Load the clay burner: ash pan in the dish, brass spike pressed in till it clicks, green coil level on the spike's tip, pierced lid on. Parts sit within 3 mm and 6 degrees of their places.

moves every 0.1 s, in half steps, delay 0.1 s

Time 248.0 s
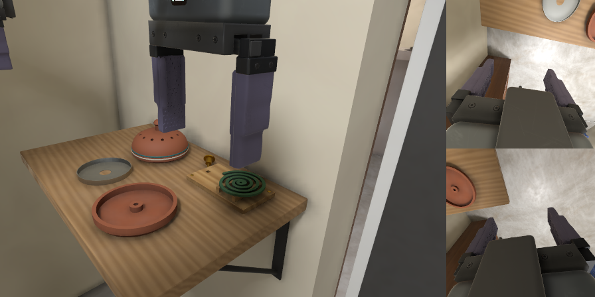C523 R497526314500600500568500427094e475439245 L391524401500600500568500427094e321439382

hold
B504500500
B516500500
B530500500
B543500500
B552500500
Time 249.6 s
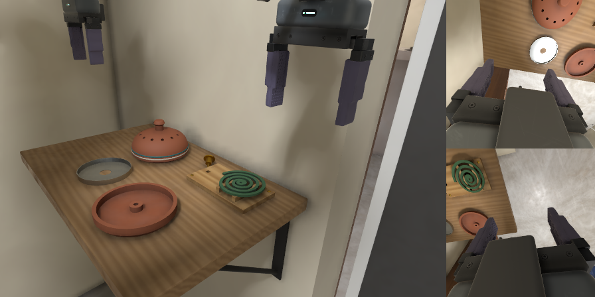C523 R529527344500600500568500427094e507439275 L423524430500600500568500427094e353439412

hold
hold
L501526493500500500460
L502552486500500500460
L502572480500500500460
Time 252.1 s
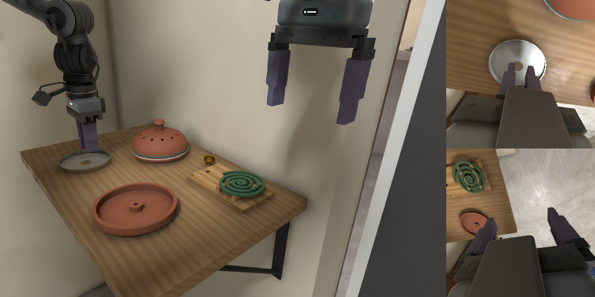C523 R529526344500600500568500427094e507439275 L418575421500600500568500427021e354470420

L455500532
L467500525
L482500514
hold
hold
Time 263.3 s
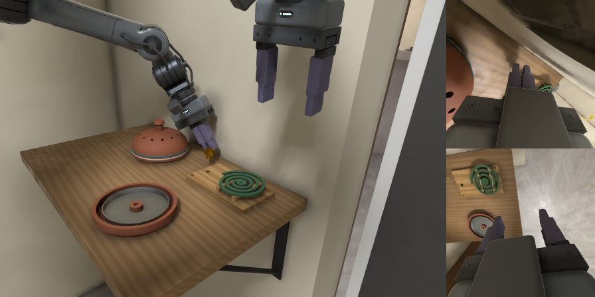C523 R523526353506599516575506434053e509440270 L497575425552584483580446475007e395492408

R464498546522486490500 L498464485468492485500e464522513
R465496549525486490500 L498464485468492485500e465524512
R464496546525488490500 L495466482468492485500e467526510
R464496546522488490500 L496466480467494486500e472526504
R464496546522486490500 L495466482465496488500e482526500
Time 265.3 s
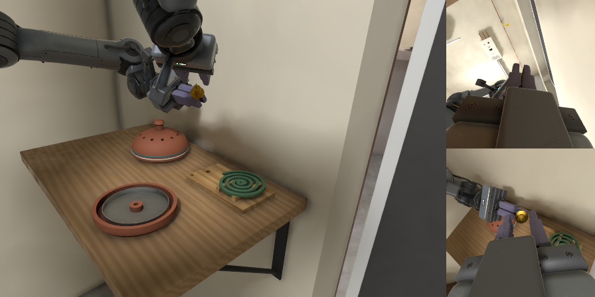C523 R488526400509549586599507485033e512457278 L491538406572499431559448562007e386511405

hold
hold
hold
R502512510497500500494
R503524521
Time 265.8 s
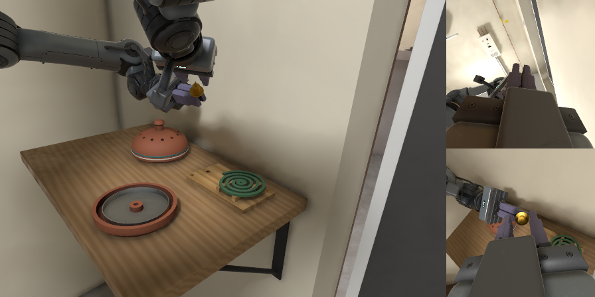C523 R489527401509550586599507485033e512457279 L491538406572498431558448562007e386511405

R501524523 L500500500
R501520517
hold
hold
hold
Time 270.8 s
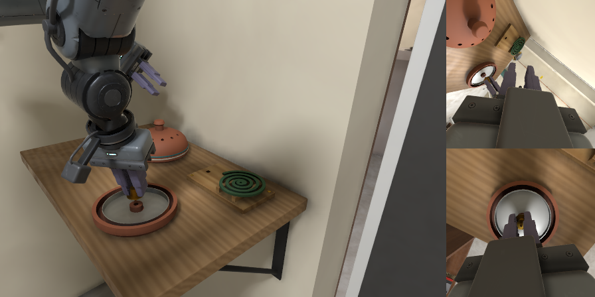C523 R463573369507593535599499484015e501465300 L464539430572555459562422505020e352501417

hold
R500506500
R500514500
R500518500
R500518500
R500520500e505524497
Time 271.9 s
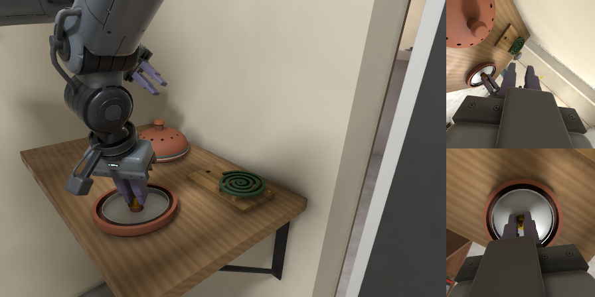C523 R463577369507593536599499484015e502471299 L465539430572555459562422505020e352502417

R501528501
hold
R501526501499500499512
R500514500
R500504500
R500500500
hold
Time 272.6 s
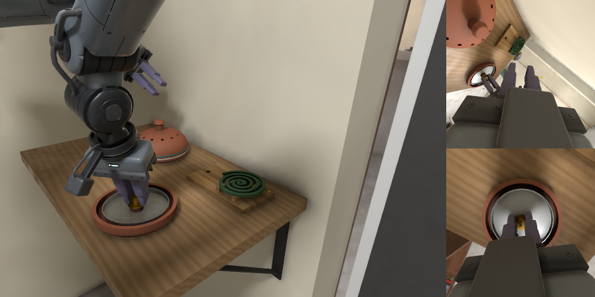C523 R464577369507593536599499484026e502471299 L464539430572555459562422505020e352502417

hold
hold
hold
hold
R500486500500500500540 L497514503510502504532
R503468500500500500540 L496528504519504506500
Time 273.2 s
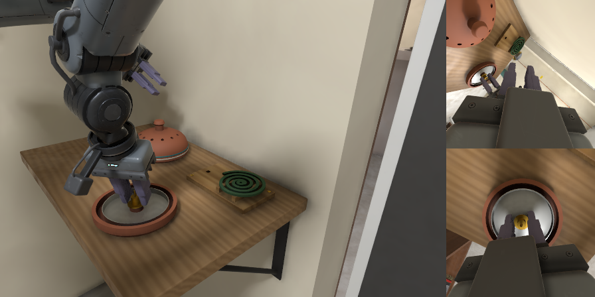C523 R463577368507593535599499484027e502470299 L464539430572556459563422504020e352502417

R509454502499506501540e502464491 L495534506526504507500
R516448503495512503540 L495536506533506508500
R540452509492520503540 L493534505536508511500
R569464516490524505532 L495530506535508512500
R585484519488524505500 L497528506532508512500
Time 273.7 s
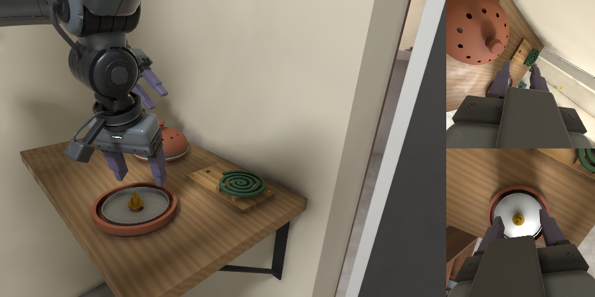C523 R470565370508595531596500473067e503462296 L462548432565572474568430478052e352501417

R589502520489524503500e501502499 L496526504532508512500
R589516520492522503500e497510506 L495522506532510515500
R589524520492520503500e495520512 L495518506531510517500
R590524522492518503500e494526513 L499514504529512515500
R586522521495518503500e488524519 L496512504528512517500
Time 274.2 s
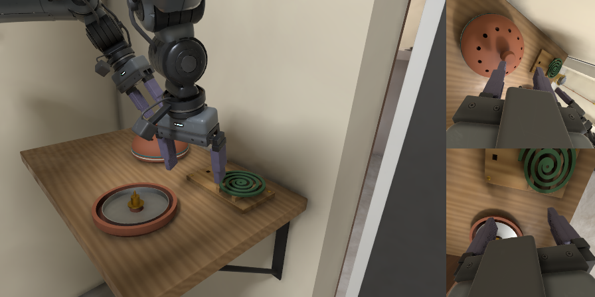C523 R493566375510597520589501455094e503465297 L461554433554584490573448456052e354499418

R570520517496514502500e488524519 L496510504524510516500
R552514514496510502500e486520519 L497506503518506510500
R529508507497506500500 L499502501510504504500
R507502501
hold
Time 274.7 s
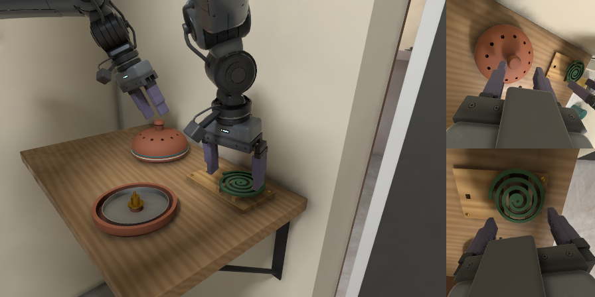C523 R510571379509599514583500445094e499470302 L461556434544590503573466441052e359496418

hold
R500520497
R500538494500502500500
R500538497
R503528503
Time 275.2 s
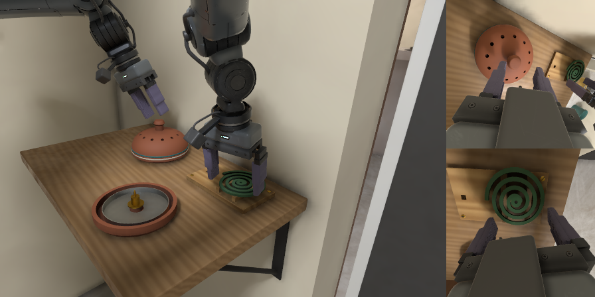C523 R510576378510599514583500444094e499475302 L461556434544590503573466441052e359496418

R508516512
R512508516
R512502519
R509500516
R506500508
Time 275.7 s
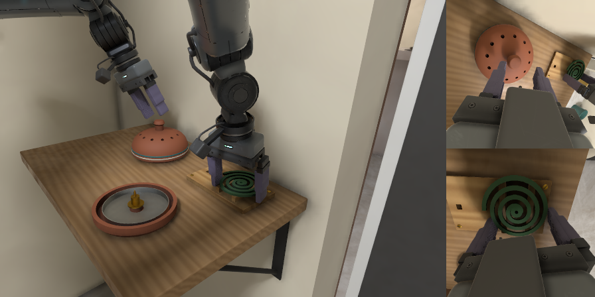C523 R512579382510598514583500444094e496478306 L461556434544590503573466441052e359496418

hold
R500500500
hold
R500498500500500500494
hold
R500500500
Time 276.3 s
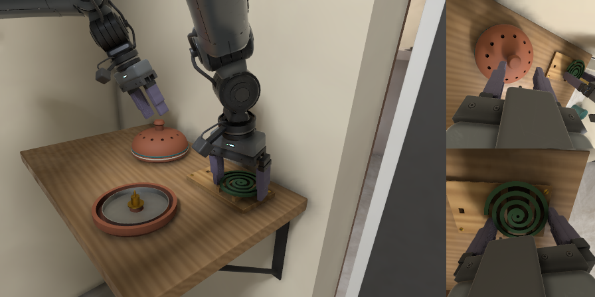C523 R513579383510599514583500444094e495478306 L461556434544590503573466441052e359496418

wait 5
R500502500
R500504500
hold
hold
R500492500 L499502501506502505500
R496480499 L497504503513506512500
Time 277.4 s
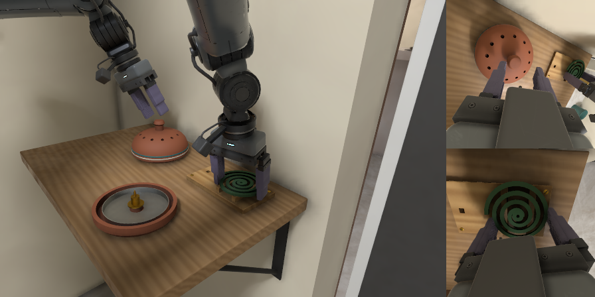C523 R512578383510599514583500444092e495478306 L461556434543590505573468440052e359496418

R480472493 L497504503518508516500
R458474484500496500500e519466482 L497502503519510517500
R435478474500490500500e519464479 L496502504521512519500e528472501
R418482469500486500500e516470479 L497502503521512516500e528468501
R415486467500486500500e513476482 L496502504518508513500
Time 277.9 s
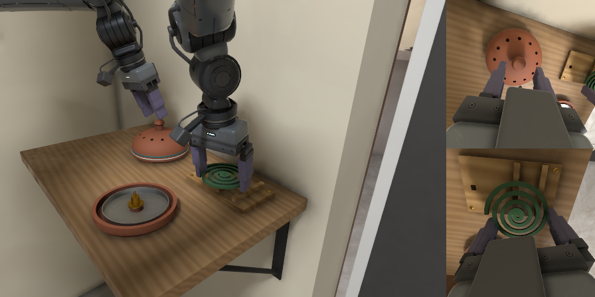C523 R499572378509598515586500449092e500470301 L460557435529594518570492429052e367491418

R415488467499486501500 L497500503513506512500e523480499
R412490467499486501500
R412490470500486500500
R412496467500486500500
R415500467499484501500e492494509
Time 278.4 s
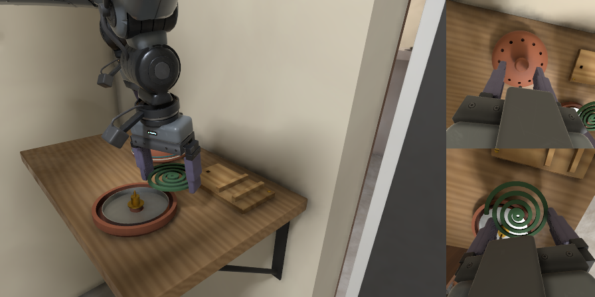C523 R474569368507598516592500461092e501466300 L459557436525594523568500427052e370488418

R432506474499488501500e488498513
R452510484e489504512
R475510491500498500500
hold
R500500500
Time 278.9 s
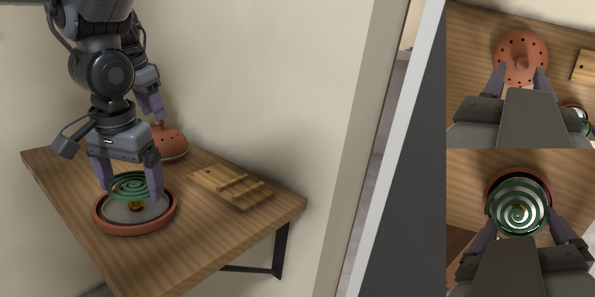C523 R463571364506598516594500467092e498466302 L459557436525594523568500427052e370488418

L500500500
R500500500
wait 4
R501498501
hold
hold
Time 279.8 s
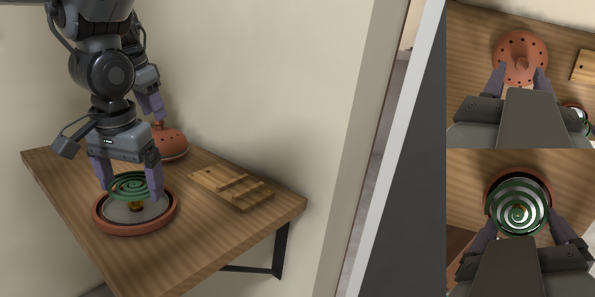C523 R463571364506598516594500467092e499466302 L459557436525594523568500427052e370488418

hold
R499508499
R499514499499500501500
R499516499
R500516500
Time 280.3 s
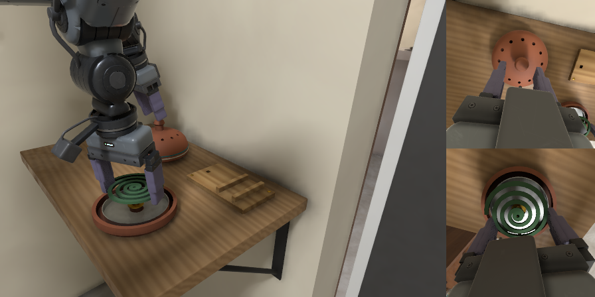C523 R463573364505599516594500467092e499468303 L459557436525594523568500427052e370488418

R500516500
R500514500
R500510500
hold
hold
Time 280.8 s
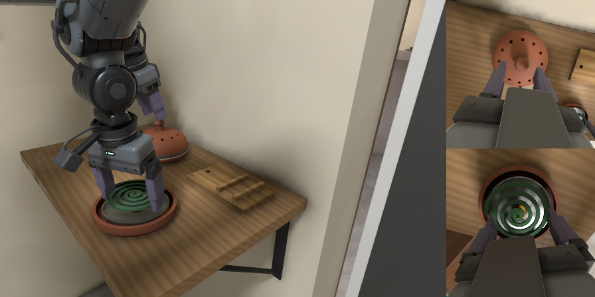C523 R463576364505599516594500467092e498470303 L459557436525594523568500427052e370488418

R501500499500500500510
hold
R500500500
hold
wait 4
R500488500 L507518504500500500494
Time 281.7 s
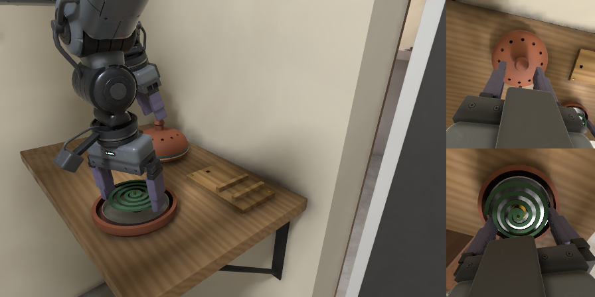C523 R463576364505599516594500467094e498470303 L459557436525594523568500427052e370488418

R503474497 L513534506
R519468488 L513536506
R535470475e525472466 L509530505
R555472463500502500500e534468450 L504518504
R565474454500504500500
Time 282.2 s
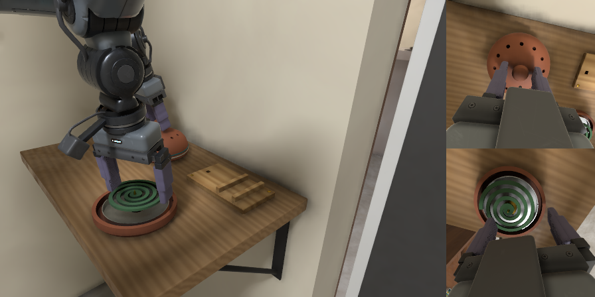C523 R470568359506599516594500467094e504464295 L462565437525594523568500427046e372492417

R572476449500504500500
R572478449
R571478448500502500500e531480429
R572478449e526478429
R574478450500504500500e524484425
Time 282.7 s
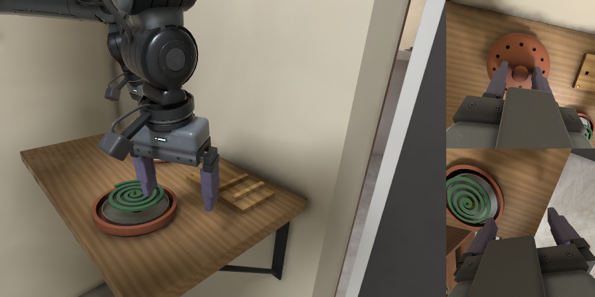C523 R490562345506598516593500464094e514458275 L462565437525594523568500427046e372492417

R568480451e520488427
R556484459e512492444
R542488471e508492458
R523492486
hold
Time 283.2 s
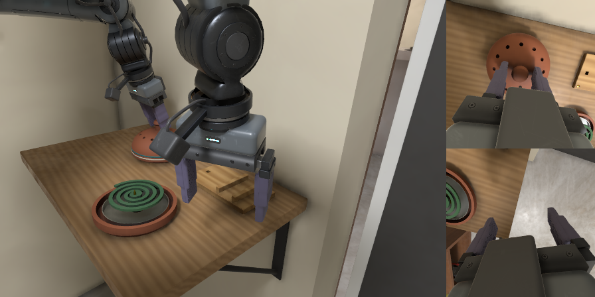C523 R504557335506598516593500463094e517456260 L462565437525594523568500427046e372492417

R500500500
hold
L500500500500500500460
R500502500500502500500 L500500500500500500460
L500500500500500500460
hold
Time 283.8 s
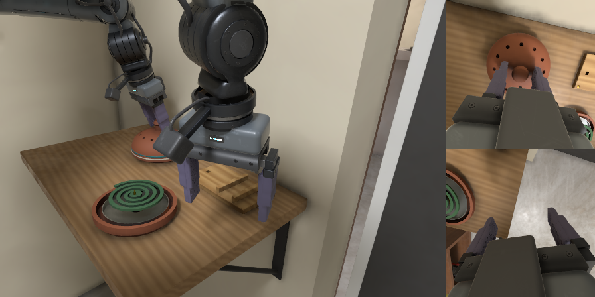C523 R504558335506598516592500462094e517456260 L462565437525594523568500427037e372492417

L500500500500500500470
hold
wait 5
L500488500
L500476497
L503468479500502500500e499474504
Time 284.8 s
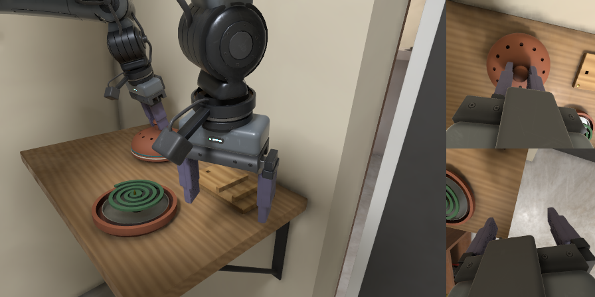C523 R504558335506598516592500462094e517456260 L462563437525594523568500427029e372491417

R500498500 L503466454500504500500e500462506
L503468430500508500500e500454506
L504472415500512500500e504448504
L503476409500514500500e511462499
L503476406500512500500e518462498
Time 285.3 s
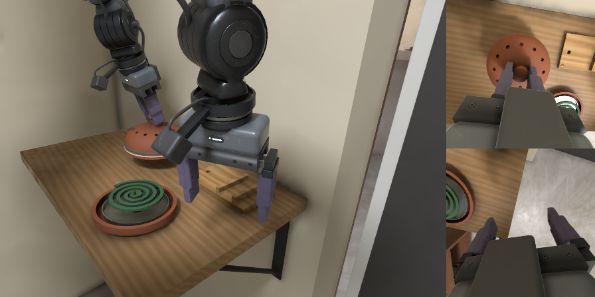C523 R504557335506598516592500462094e517456260 L463555418527594521562500421029e374479418

L504478405500510500500e528458493
L503478406500510500500e531458490
L503480406500512500500e537456485
L503482406499512501500e539462484
L503484406499512501500e540472482
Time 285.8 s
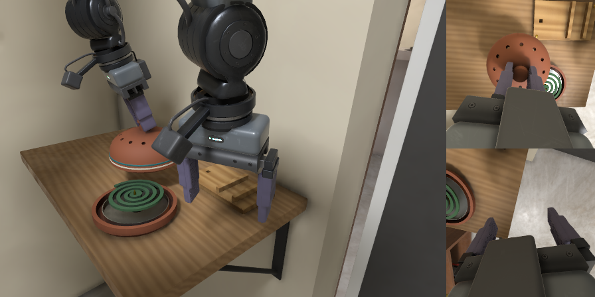C523 R504557335506598516592500462094e517456260 L463550391529594518553500415029e383468415

L503486409500514500500e541462478
L501496426500510500500e538470478
L501504448500504500500e532490483
L503506473e519500490
L501502493
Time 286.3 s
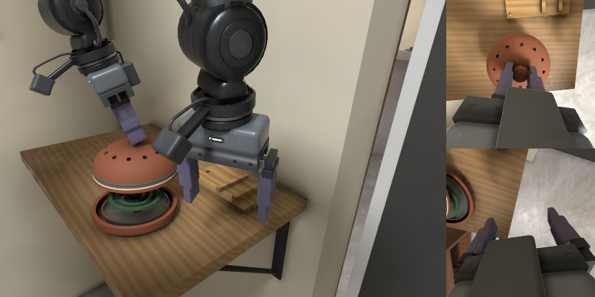C523 R504557335506598516592500462094e517456260 L464549373530594516547500412029e392463410

hold
hold
hold
L500500492
L499502483
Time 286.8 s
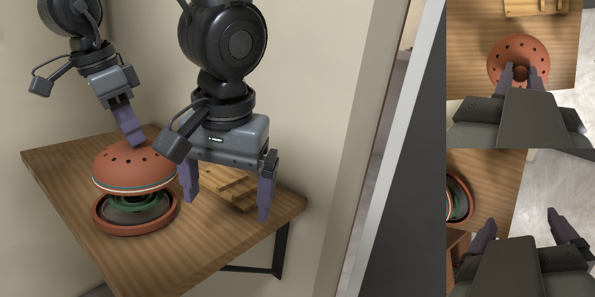C523 R504557335506598516592500462094e517456260 L464550373530594516547500412029e393463410

L500504479
L502506480
L500514482
L501524484500502500500
L501532490
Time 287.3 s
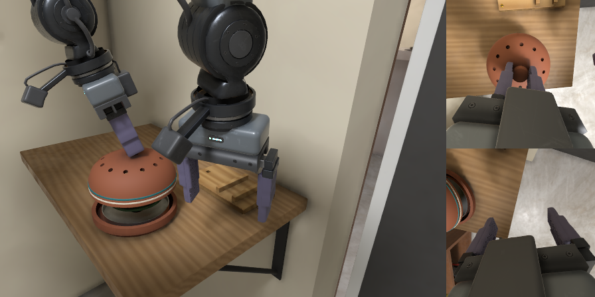C523 R504557335506598516592500462094e517456260 L464554367530594516547500412029e397466408

L500536497
L500532500
L500522500
L500510500
hold
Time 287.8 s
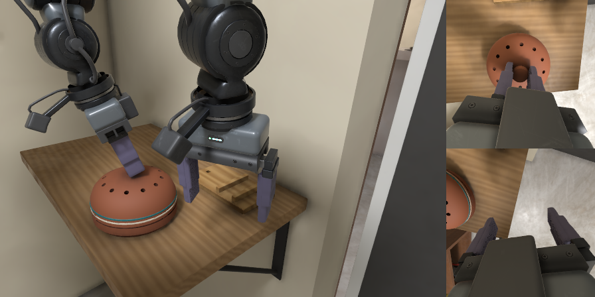C523 R504557335506598516592500462094e517456260 L464561367530594516546500411029e398471407

hold
hold
L500500500500500500521
hold
hold
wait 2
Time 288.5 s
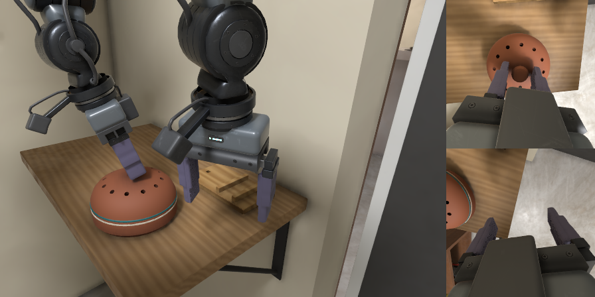C523 R504557335506598516592500462094e517456260 L464561367530594516546500411050e398471407

hold
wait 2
L493478496e499478499
L484456497
L475452510
L466458526
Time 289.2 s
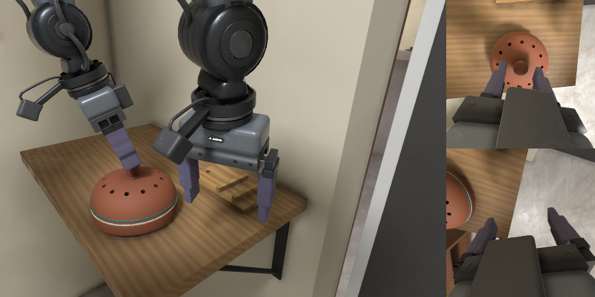C523 R504557335506598516592500462094e517456260 L461554367530594516547500411050e395465409

L451462542
L441466554e420470530
L446472548e426458520
L460480536e440470513
L480490517
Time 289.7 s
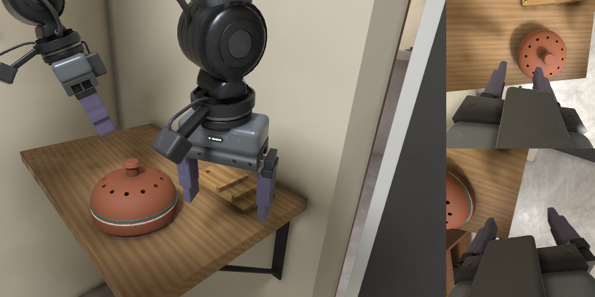C523 R504558335506598516592500462094e517456260 L447545379530594516546500411050e375457415

hold
L501500501
hold
hold
hold
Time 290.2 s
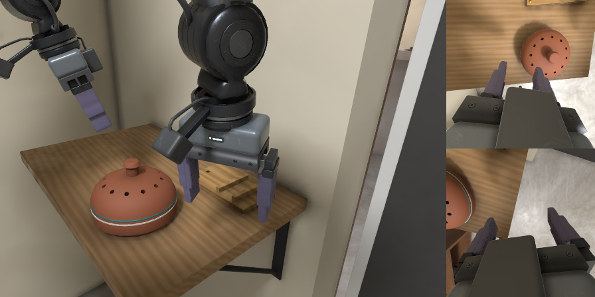C523 R504557335506598516592500462094e517456260 L447545380530594516546500411050e374457416

hold
hold
hold
hold
hold
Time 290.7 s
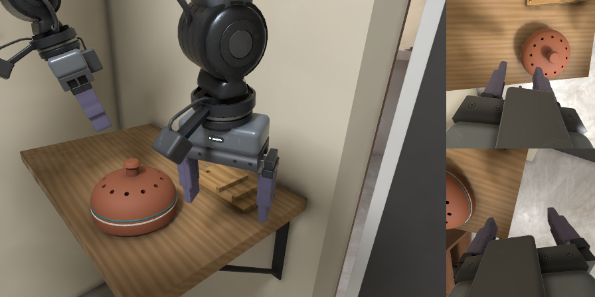C523 R504557335506598516592500462094e517456260 L447545380530594516546500411050e374457416

hold
hold
hold
hold
hold
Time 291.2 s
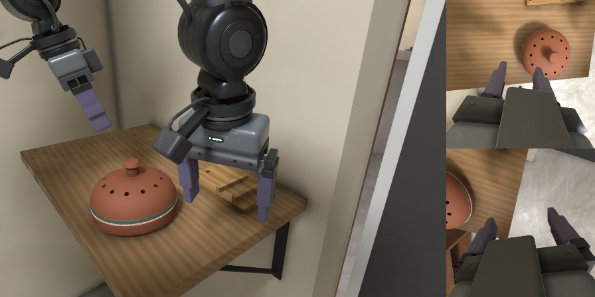C523 R504557335506598516592500462094e517456260 L447545380530594516546500411050e374457416

done
